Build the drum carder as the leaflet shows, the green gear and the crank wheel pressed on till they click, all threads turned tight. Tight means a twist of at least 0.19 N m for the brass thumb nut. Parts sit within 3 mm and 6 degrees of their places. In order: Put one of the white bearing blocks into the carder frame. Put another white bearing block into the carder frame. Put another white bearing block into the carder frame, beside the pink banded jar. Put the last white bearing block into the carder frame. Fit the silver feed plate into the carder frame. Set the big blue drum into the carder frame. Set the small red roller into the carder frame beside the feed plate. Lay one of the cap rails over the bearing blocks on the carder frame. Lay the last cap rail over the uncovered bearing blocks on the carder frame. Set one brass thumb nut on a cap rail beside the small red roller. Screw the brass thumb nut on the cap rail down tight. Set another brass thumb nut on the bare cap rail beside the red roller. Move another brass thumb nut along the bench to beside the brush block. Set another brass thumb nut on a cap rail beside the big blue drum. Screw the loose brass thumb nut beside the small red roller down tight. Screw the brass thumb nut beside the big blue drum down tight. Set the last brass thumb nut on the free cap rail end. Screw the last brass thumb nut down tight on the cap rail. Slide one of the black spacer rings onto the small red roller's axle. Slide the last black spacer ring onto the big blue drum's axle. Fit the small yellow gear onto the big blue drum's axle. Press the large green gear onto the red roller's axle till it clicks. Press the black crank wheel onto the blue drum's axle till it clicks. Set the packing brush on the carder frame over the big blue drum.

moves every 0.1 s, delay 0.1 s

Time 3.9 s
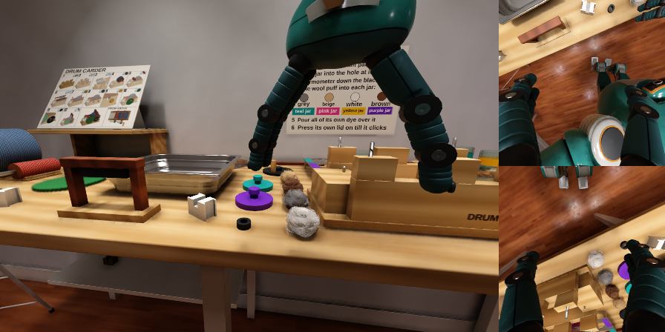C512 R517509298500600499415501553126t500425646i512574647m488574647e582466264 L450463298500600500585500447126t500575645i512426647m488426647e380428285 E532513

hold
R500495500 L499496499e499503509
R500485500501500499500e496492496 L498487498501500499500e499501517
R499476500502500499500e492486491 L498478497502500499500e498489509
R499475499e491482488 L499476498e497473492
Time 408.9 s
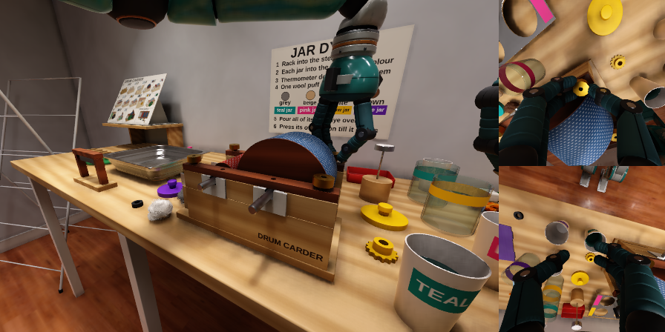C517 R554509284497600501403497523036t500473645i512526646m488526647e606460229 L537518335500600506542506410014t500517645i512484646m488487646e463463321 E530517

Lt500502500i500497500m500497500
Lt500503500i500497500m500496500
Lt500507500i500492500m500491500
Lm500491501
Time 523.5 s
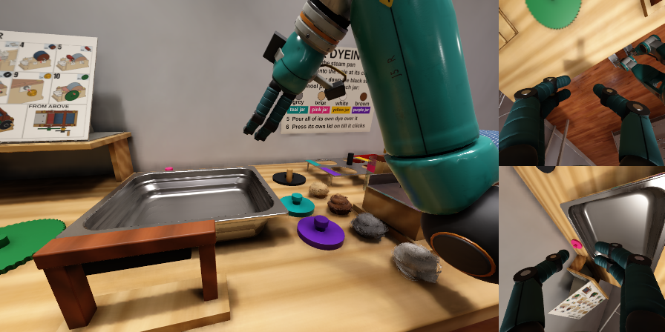C517 R502505342457572554480551416038t500472646i512527646m488527646e557529294 L397505267498600502592503460034t500526645i512475647m488475647e370451196 E479517

B502502506
B503504508
B503504510
B504504511
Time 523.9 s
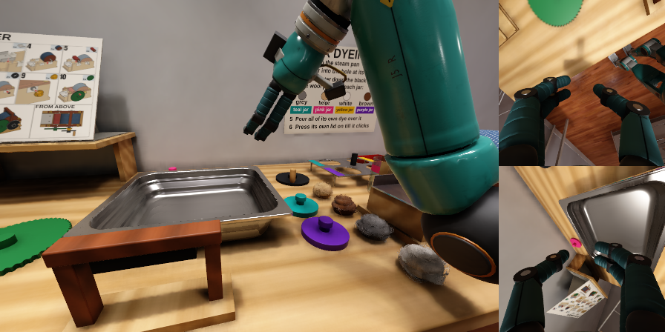C517 R502506342457572554480551416038t500472646i512527646m488527646e557529294 L397505267498600502592503460034t500526645i512475647m488475647e370451196 E479517

B504505512
B504506513
B504506515
B505506516
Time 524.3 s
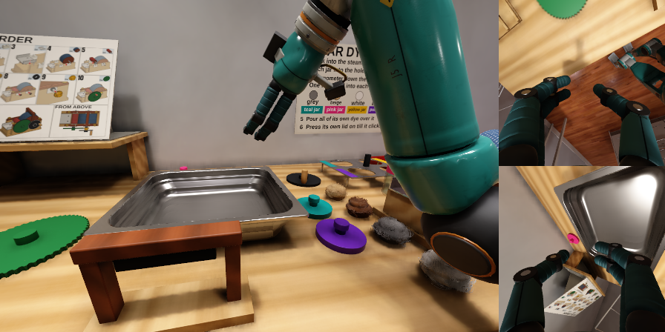C517 R502506342457572554480551416038t500472646i512527646m488527646e557529294 L397505267498600502592503460034t500526645i512475647m488475647e370451196 E479517

B505506516
B505506516
B505506517
B505507518
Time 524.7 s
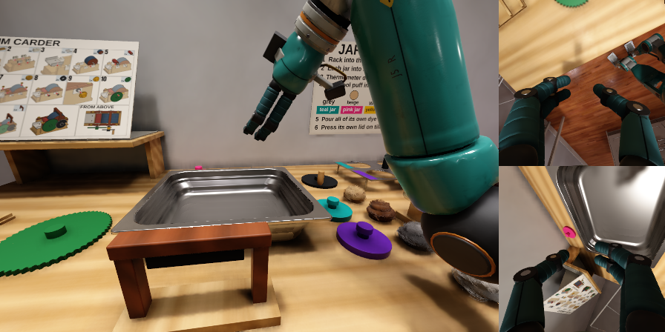C517 R502506342457572554480551416038t500472646i512527646m488527646e557529294 L397505267498600502592503460034t500526645i512475647m488475647e370451196 E479517

B505507518
B506507518
B506507518
B505507517
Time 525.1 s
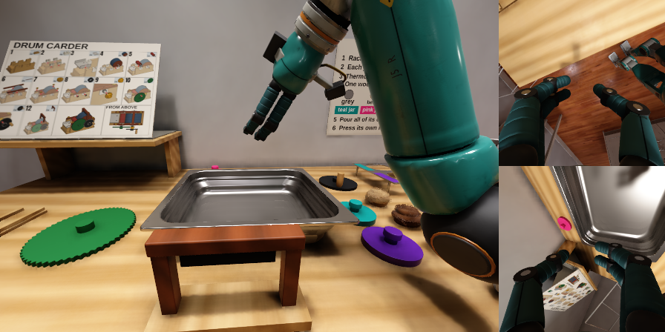C517 R502505342457572554480551416038t500472646i512527646m488527646e556529294 L397505267498600503592503460034t500526645i512475647m488475647e370451196 E479517

B505506516
B505506516
B504506515
B504506514
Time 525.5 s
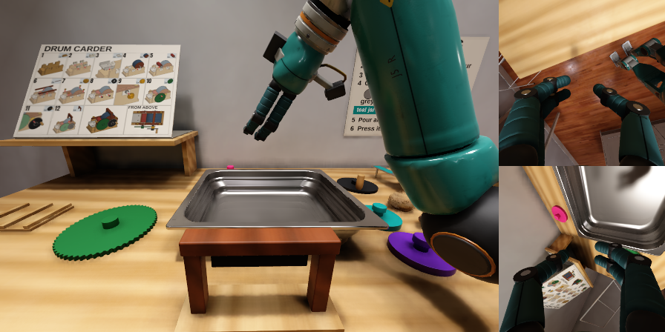C517 R502505342457572554480551416038t500472646i512527646m488527646e557529294 L397505267498600502592503460034t500526645i512475647m488475647e370451196 E479517

B504505513
B504504512
B503504510
B502504508
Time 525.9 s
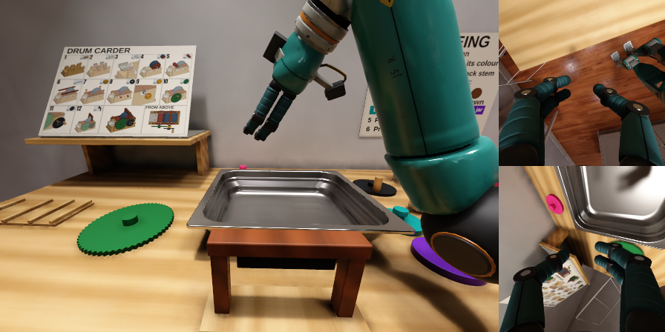C517 R502505342457572554480551416038t500472646i512527646m488527646e557529294 L397506267498600502592503460034t500526645i512475647m488475647e370451196 E479517

B502503507
B502502506
B501501504
hold
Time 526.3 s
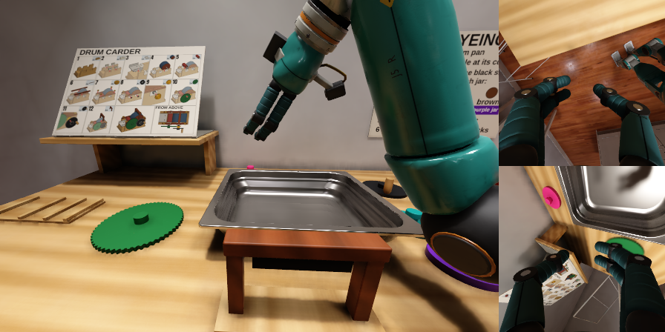C517 R502505342457572554480551416038t500472646i512527646m488527646e558529294 L397506267498600502592503460034t500526645i512475647m488475647e371451196 E479517

hold
B501500501
B501501502
B501501503
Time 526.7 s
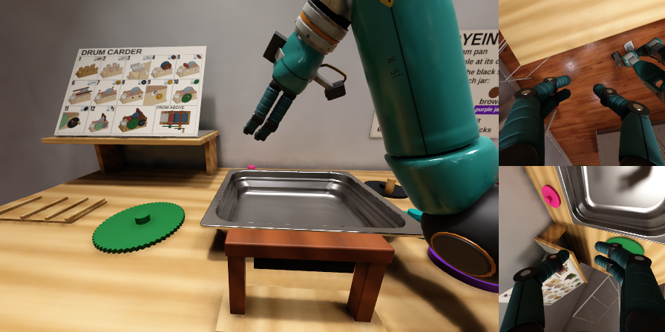C517 R502505342457572554480551416038t500472646i512527646m488527646e557529294 L397505267498600503592503460034t500526645i512475647m488475647e370451196 E479517

B501501503
B501502504
B501502504
B502502505
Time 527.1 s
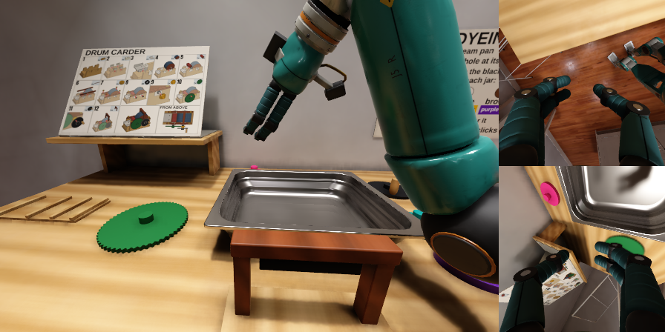C517 R502505342457572554480551416038t500472646i512527646m488527646e557529294 L397505267498600502592503460034t500526645i512475647m488475647e370451196 E479517

B502502506
B502503506
B502503507
B502503507
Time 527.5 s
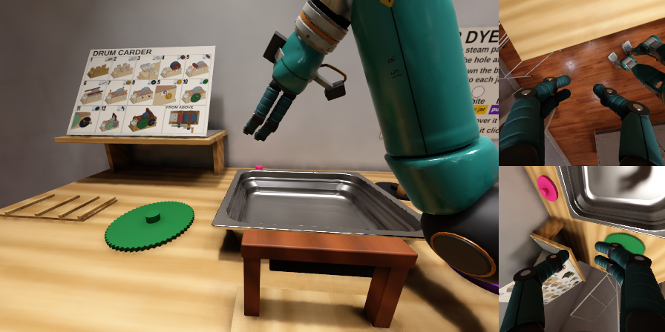C517 R502506342457572554480551416038t500472646i512527646m488527646e557529294 L397505267498600502592503460034t500526645i512475647m488475647e370451196 E479517

B502503508
B502503508
B503503509
B503503509
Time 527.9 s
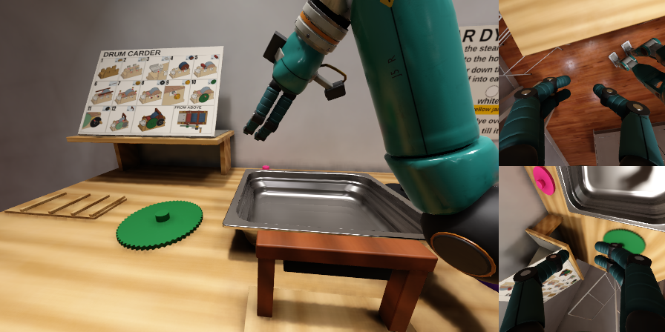C517 R502506342457572554480551416038t500472646i512527646m488527646e557529294 L397505267498600502592503460034t500526645i512475647m488475647e370451196 E479517

B503503509
B503503508
B503504509
B502504509
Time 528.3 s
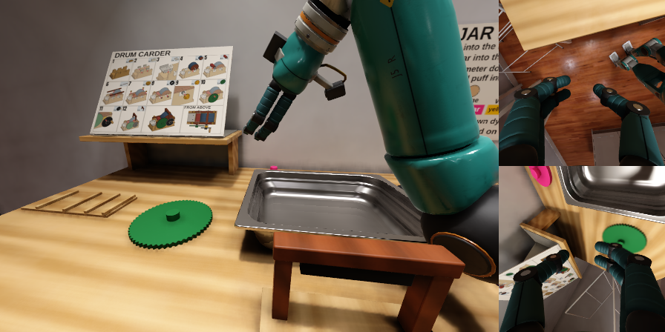C517 R502505342457572554480551416038t500472646i512527646m488527646e557529294 L397505267498600502592503460034t500526645i512475647m488475647e370451196 E479517

B502503509
B503503508
B503503508
B502503508
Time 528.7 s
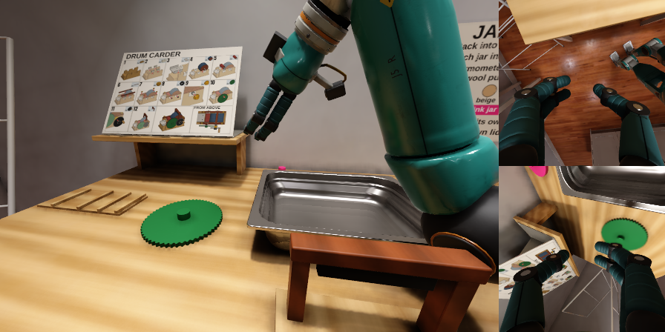C517 R502505342457572554480551416038t500472646i512527646m488527646e557529294 L397505267498600503592503460034t500526645i512475647m488475647e370451196 E479517

B502503508
B502503507
B502503506
B502502506
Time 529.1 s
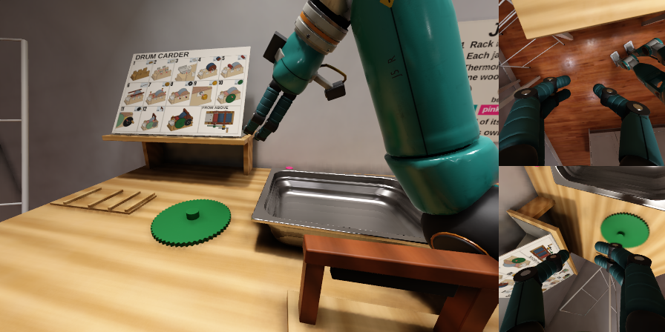C517 R502506342457572554480551416038t500472646i512527646m488527646e558529294 L397506267498600502592503460034t500526645i512475647m488475647e370451197 E479517

B502502505
R500500500 B501502504
B501501504
B501501503
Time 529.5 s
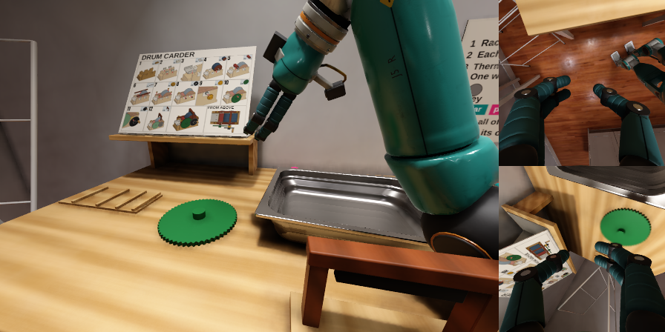C517 R502505342457572554480551416038t500472646i512527646m488527646e558529294 L397506267498600503592503460034t500526645i512475647m488475647e370451197 E479517

B501501502
B501501501
hold
hold
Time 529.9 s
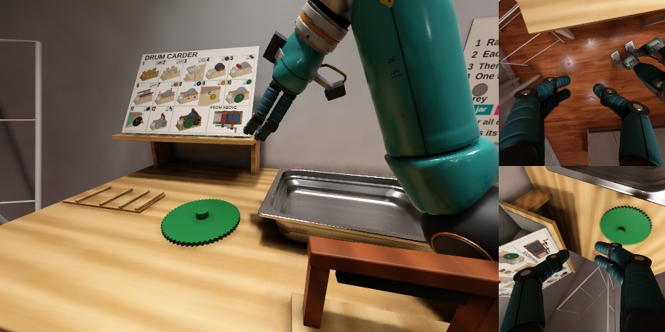C517 R502505342457572554480551416038t500472646i512527646m488527646e558529294 L397506267498600502592503460034t500526645i512475647m488475647e370452197 E479517

hold
hold
R484507499488507499500e509477519
R469514498476514497500e511455535
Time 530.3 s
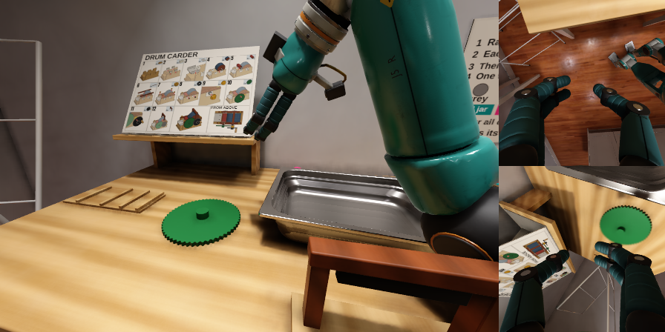C517 R499507342458575551477545414038t500472646i512527646m488527646e559526297 L397505267498600502592503460034t500526645i512475647m488475647e370451197 E479517

R466517498472519494500e500446536
R466518497472521493500e485451527
R467518497474521492500e474459518
R469520497476520492500e468467511
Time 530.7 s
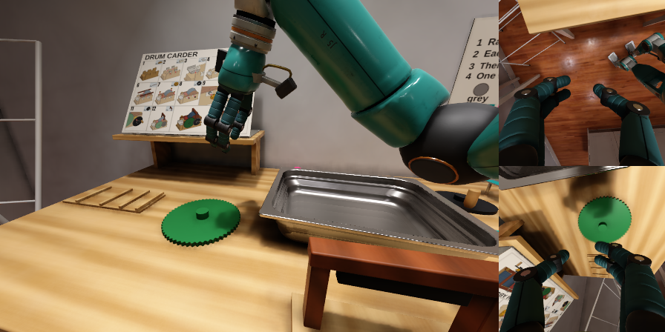C517 R485515340479594526454514412038t500472646i512527646m488527646e554505309 L397505267498600502592503460034t500526645i512475647m488475647e370451196 E479517

R470524497478520491500e467471506
R474527498480519491500e470473504
R482534499485514493500e482481502
R491541500491509495500e494492501
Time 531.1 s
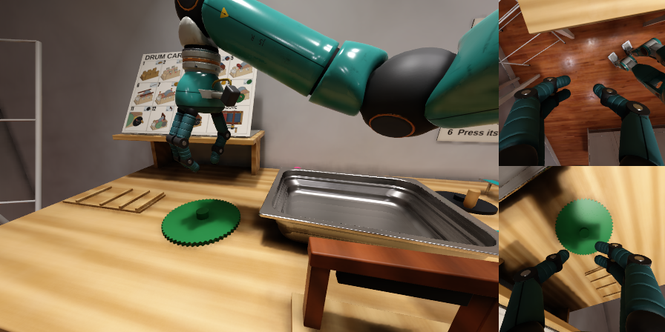C517 R475527338496600501433497426038t500472646i512527646m488527646e542494311 L397506267498600502592503460034t500526645i512475647m488475647e371451197 E479517

R497533501496505498500e502497501
R500521501e505498502
R500510500e505499501
R500505500
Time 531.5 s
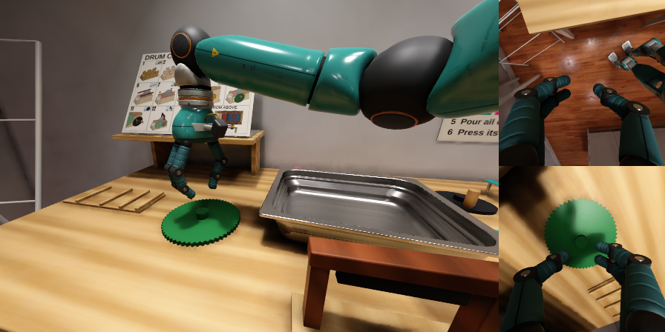C517 R474538339497600497429496429038t500472646i512527646m488527646e543493311 L397505267498600502592503460034t500526645i512475647m488475647e370451196 E479517

hold
hold
hold
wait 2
R500500500500486500500
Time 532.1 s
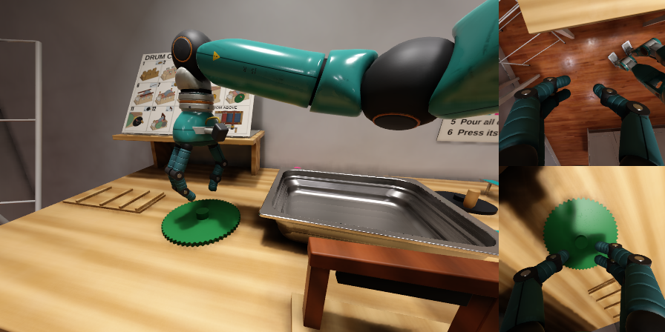C517 R474538339497600497431496428038t500472646i512527646m488527646e543493311 L397506267498600502592503460034t500526645i512475647m488475647e370451196 E479517

R500500500500471500500
R500500500500465500500
R499500500500465500500
R499500500500466500500
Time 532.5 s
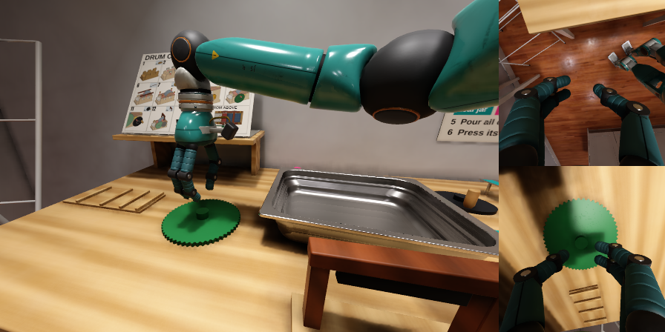C517 R474538339499600496469496405038t500472646i512527646m488527646e542491312 L397506267498600502592503460034t500526645i512475647m488475647e370451196 E479517

R499500500501466500500
R500500499501466500500
R500500499500465500500
R500500500500465500500
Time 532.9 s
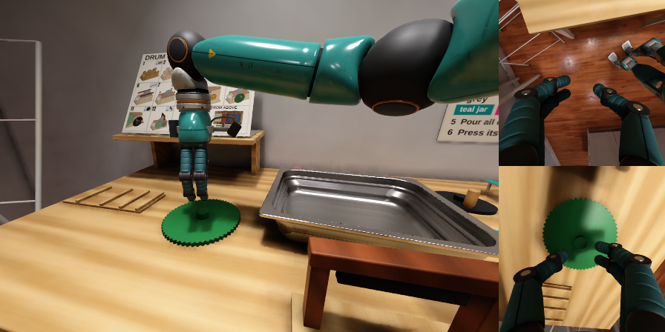C517 R474538338501600496520496402038t500472646i512527646m488527646e542489312 L397506267498600502592503460034t500526645i512475647m488475647e370451196 E479517

R499500500500465500500
R500500500500465500500
R500500500500466500500
R500500500500466500500
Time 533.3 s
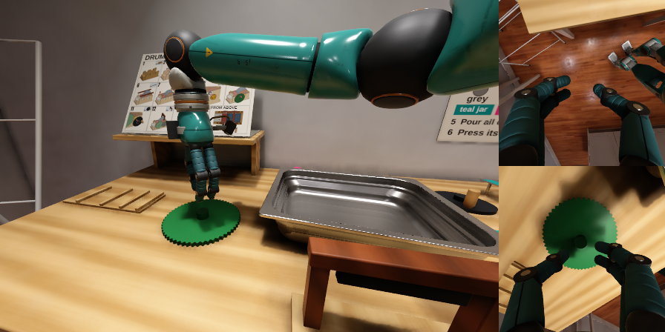C517 R474538338502600497566496425038t500472646i512527646m488527646e541486312 L397506267498600502592503460034t500526645i512475647m488475647e370451196 E479517

R499500500500465500500
R500500500501465500500
R500500500501466500500
R500500499500465500500
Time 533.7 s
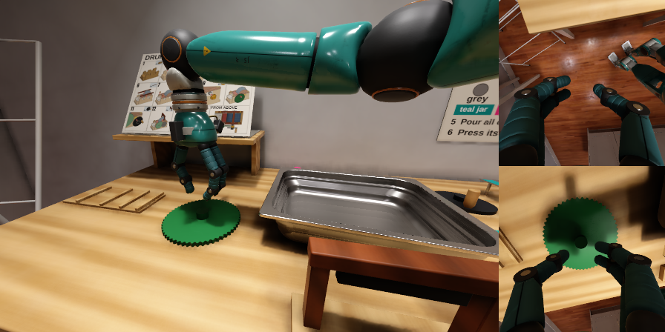C517 R474538338503600499594496467038t500472646i512527646m488527646e541485313 L397506267498600502592503460034t500526645i512475647m488475647e370451196 E479517

R499500499500465500500e499500500
R499500499500465500500
R500500499500465500500
R500500500500465500500
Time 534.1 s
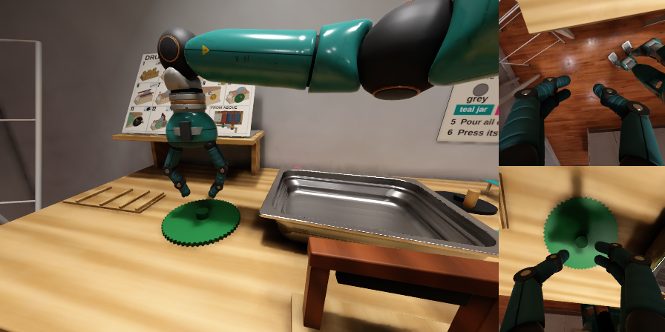C517 R473538338504600501598496518038t500472646i512527646m488527646e542484313 L397506267498600502592503460034t500526645i512475647m488475647e370451196 E479517

R500500500500466500500
R500500500500466500500
R500500500500467500500
R500500500500477500500
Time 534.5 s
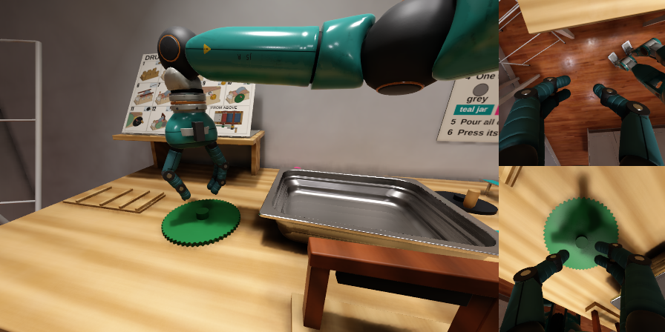C517 R473538338503600502574497567038t500472646i512527646m488527646e543483313 L397506267498600502592503460034t500526645i512475647m488475647e370452196 E479517

R500500500501489500500
hold
R500500500500499500500
hold
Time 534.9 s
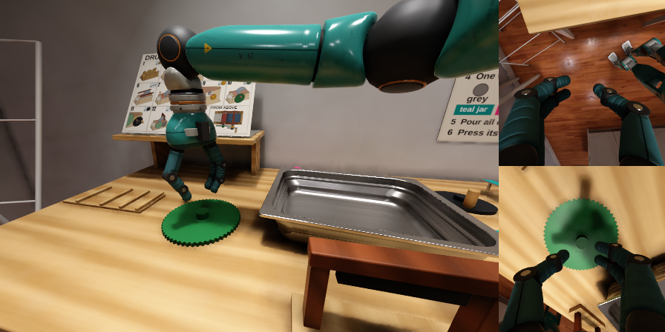C517 R473538338502600503570496571038t500472646i512527646m488527646e543483313 L397506267498600502592503460034t500526645i512475647m488475647e370452196 E479517

hold
hold
R500513500
R501526500
R501531500
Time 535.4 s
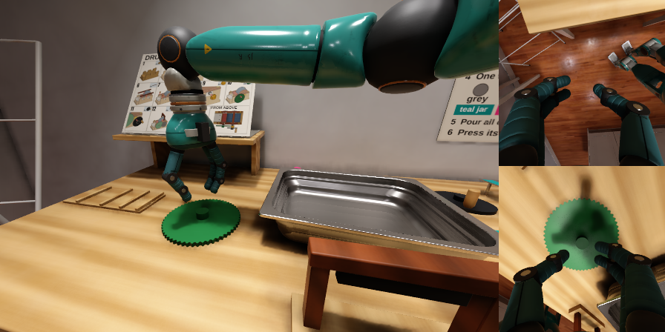C517 R473542338503600503570496571038t500472646i512527646m488527646e543485313 L397506267498600502592503460034t500526645i512475647m488475647e370452197 E479517

R500526500
R500515500
hold
Rt500499500
